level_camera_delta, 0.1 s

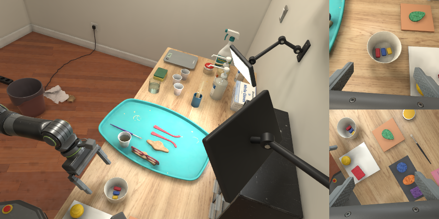R -71 557 104, 11 96 24, 72 9 -69, 110. L -132 721 371, 56 81 -20, -34 0 -94, 110. Camera 814, 10 70 71, 99 -14 0

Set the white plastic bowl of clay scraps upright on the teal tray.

R500500500500500500500 L505503498
